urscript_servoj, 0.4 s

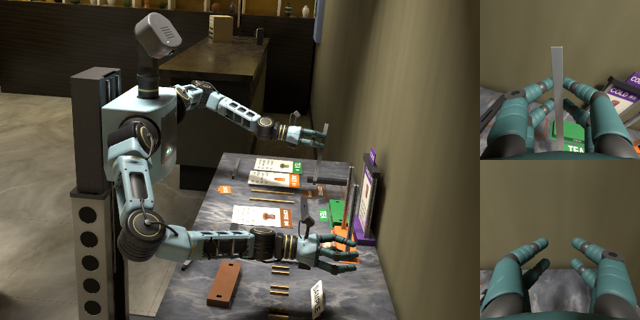R joints 27 58 -48 99 137 34 15, 649 -323 162, 100 -2 -3, -2 -100 1, 33, tips 18 -25 130, 19 25 131, -19 25 131, -19 -25 131. L joints 51 86 -70 111 152 25 45, 605 397 231, 99 -4 -13, 1 -93 37, 6, tips 19 8 130, 19 -14 131, -19 -13 131, -19 10 130. Torso joints 632. Base. Camera 462 -1426 782, -8 94 -34, 99 11 5
servoj([0.4787, 1.0091, -0.8325, 1.7300, 2.3973, 0.5922, 0.2535]) # right
rq_move(179) # right
set_thumb([0.018, -0.025, 0.130]) # right
set_index([0.019, 0.025, 0.131]) # right
set_middle([-0.019, 0.025, 0.131]) # right
set_ring([-0.019, -0.025, 0.131]) # right
servoj([0.8901, 1.5014, -1.2161, 1.9435, 2.6541, 0.4404, 0.7919]) # left
rq_move(241) # left
set_thumb([0.019, 0.008, 0.130]) # left
set_index([0.019, -0.014, 0.131]) # left
set_middle([-0.019, -0.013, 0.131]) # left
set_ring([-0.019, 0.010, 0.130]) # left
set_torso([0.632])
set_base([0.000, 0.000, 0.0000])

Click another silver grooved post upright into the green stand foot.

servoj([0.4762, 1.0116, -0.8311, 1.7337, 2.3941, 0.5933, 0.2564]) # right
set_thumb([0.018, -0.025, 0.131]) # right
set_ring([-0.019, -0.024, 0.131]) # right
servoj([0.9044, 1.1248, -1.2537, 1.7318, 2.5068, 0.6590, 0.4394]) # left
rq_move(255) # left
set_thumb([0.019, -0.021, 0.111]) # left
set_index([0.019, 0.032, 0.089]) # left
set_middle([-0.019, 0.035, 0.084]) # left
set_ring([-0.019, -0.035, 0.089]) # left
set_base([0.000, 0.000, 0.0004])
